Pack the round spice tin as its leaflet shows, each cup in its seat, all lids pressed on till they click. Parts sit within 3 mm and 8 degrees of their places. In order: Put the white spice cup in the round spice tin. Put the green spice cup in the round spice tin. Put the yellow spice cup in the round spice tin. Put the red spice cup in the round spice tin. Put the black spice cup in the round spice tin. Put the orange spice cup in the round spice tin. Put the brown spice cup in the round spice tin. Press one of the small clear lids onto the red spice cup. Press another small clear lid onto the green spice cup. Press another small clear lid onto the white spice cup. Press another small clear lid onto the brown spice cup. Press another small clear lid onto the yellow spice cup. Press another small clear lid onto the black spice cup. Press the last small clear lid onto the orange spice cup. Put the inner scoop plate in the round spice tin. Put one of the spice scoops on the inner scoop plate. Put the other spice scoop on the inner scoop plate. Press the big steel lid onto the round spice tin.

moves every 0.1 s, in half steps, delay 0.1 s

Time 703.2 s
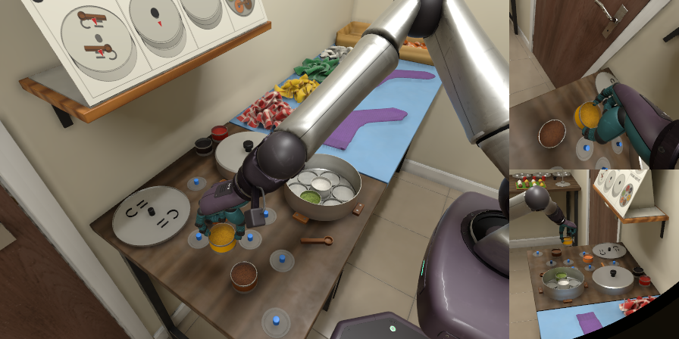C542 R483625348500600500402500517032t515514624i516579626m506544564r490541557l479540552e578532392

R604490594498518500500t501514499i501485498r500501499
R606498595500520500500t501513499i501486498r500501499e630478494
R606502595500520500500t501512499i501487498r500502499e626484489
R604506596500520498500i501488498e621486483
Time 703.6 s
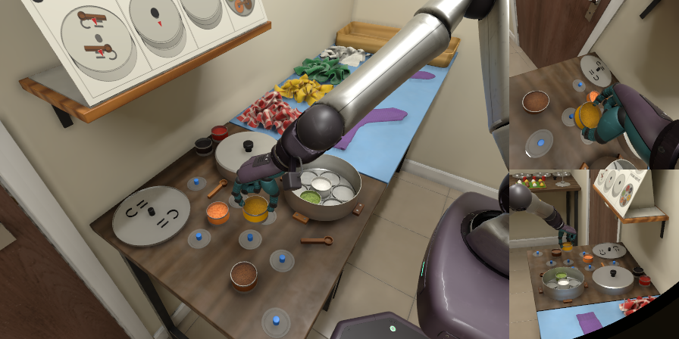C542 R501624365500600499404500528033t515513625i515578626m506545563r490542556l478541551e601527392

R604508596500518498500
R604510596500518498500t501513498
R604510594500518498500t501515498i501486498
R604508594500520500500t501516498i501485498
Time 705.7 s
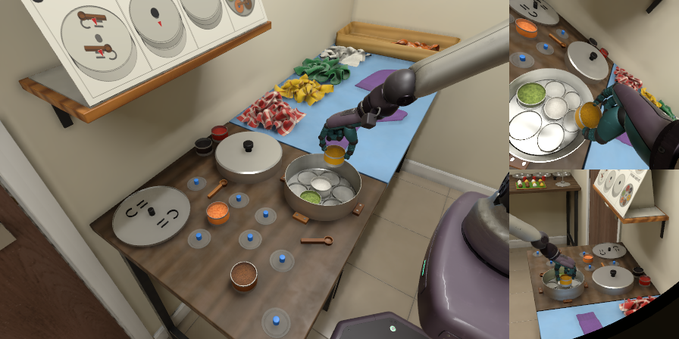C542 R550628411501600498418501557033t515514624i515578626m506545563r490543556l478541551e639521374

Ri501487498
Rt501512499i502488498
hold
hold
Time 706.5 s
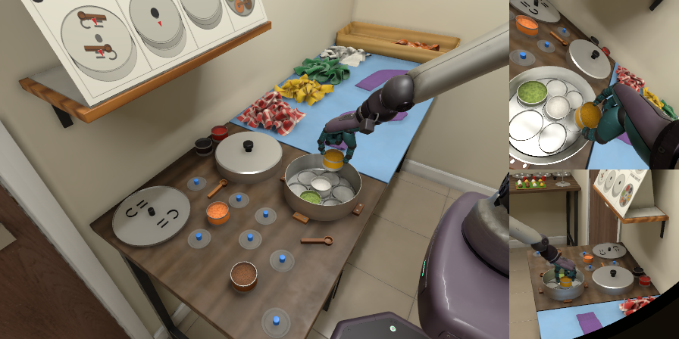C542 R549634411500600498418501557032t515514624i515579626m506545563r490543556l478541551e640527378

R500562498t501516497e530584539
R500550498e523570529
R500536498t501514498i501484498e515550519
R502524498e511534512
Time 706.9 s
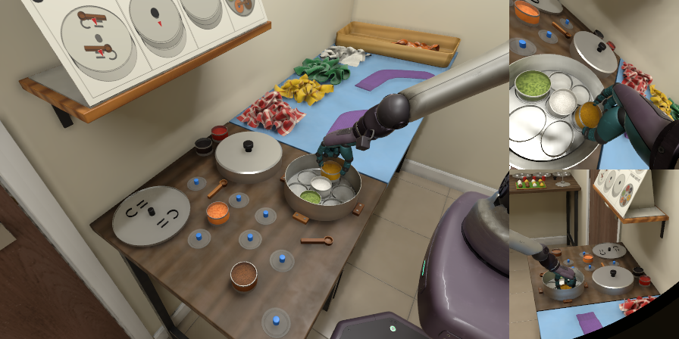C542 R549644411500600498418501557032t515514624i515579626m506545563r490543556l478541551e644540384

R502512498502500500500t501513499i501486498e506518506
Rt501512499i502487498e502508502
Ri501488498
Rt500512499
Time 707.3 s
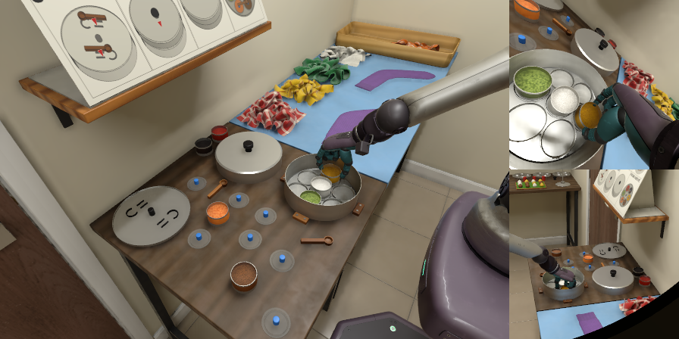C542 R550645411500600499418500557033t515513624i515578625m506545563r490543556l478541551e645542385

Rt501514498i501487498
Rt501516498i502486498
Rt501508499i501493499
Rt500499500i499500500
R500498498t500497500i500502500
R500496498t500496500i500504500
R500486498t500495500i500505500m500499503r500499502l500499501
R498472498t500497500m500499507r500497503l500498505
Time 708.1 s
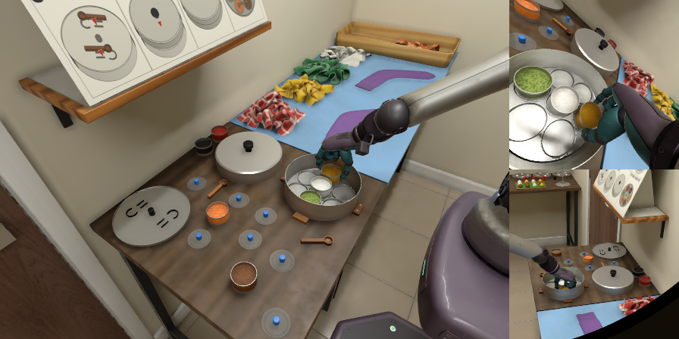C542 R550645411500600499418500557038t515510624i515582625m506545563r490543556l478541551e644541384

R498450500t500497500i500505500m500498507r500499505
R494428502500502500500i500503500m500500506r500499503
R480420511500506500500m500500505l501500502
R455428524500512500500r500499505
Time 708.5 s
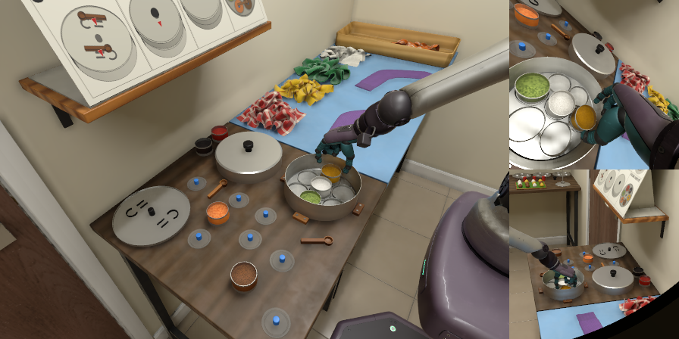C542 R549638411500600499418500557043t515507624i515587625m506543570r490541561l478539555e641532381

R428450541500520500500l500500502
R404472556500526500500r500500504l500500502
R391486565500530500500
R387494567502532500500l501500502
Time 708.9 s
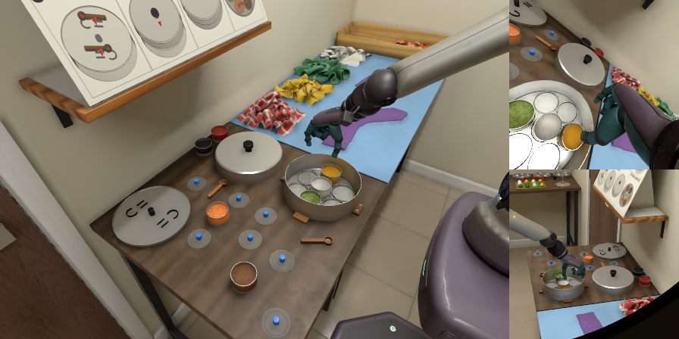C542 R537628419500600499426501567044t515506624i515587625m506543574r490540565l478539558e626526385

R385496567502534500500e399538560
R387498567502534500500e394542555
R387498567502534500500e390544547
R387500567502532500500e386544539
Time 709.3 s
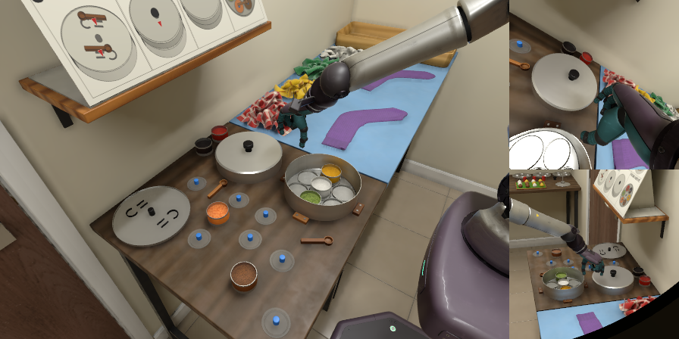C542 R517628431500600499440501580044t515506624i515587625m506543574r490541566l479539559e608532395

R387500567502532500500e381548531
R389504567502532500500e379554525
R389508569502532500500e375560517
R389510569502532500500e370568510
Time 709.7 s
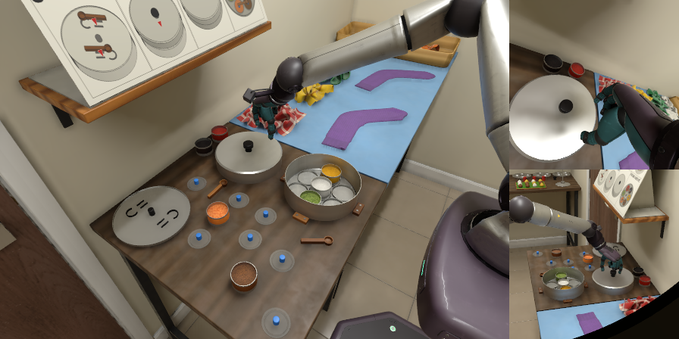C542 R499628441500600499454501589044t515506624i515587625m506543574r490541566l479539560e593539399

R391516571502532500500e364574498
R393522571502532500500e359586486
R399526568504530500500e357596474
R409528562504528500500e362604460
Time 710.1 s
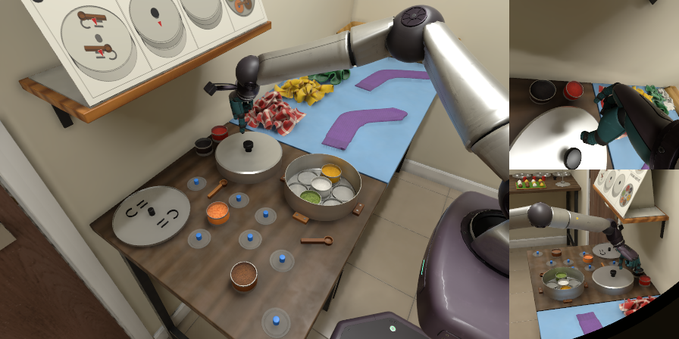C542 R480631453500600499472501596044t515506624i515587625m506543574r490541566l479539560e570551399

R426526553504524500500
R450520538502518500500
R471512523
R489506513502506500500
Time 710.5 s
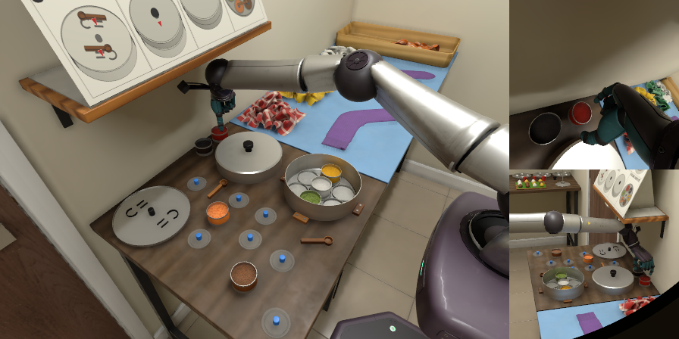C542 R466635463500600499486501599044t515506624i515587625m506543574r490541566l479539560e548568391

hold
hold
hold
hold
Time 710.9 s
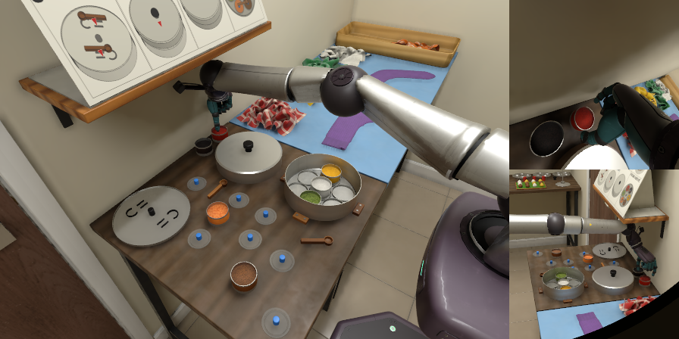C542 R464636464500600500489500599044t515506624i515587625m506543574r490541566l479539560e543572388

hold
hold
R504498498
R506498498
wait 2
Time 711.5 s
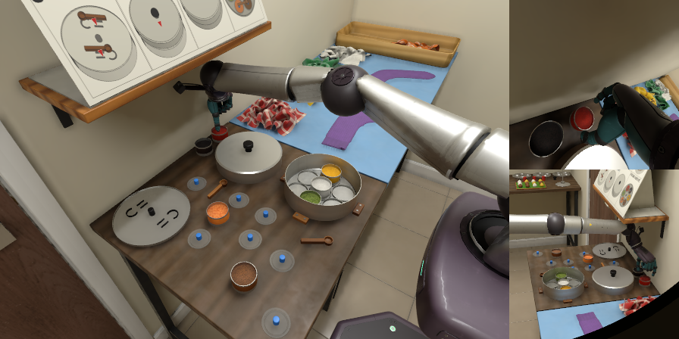C542 R464636464500600500489500599044t515506624i515587625m506543574r490541566l479539560e544571389

hold
R502514500
R500530500
R500546500
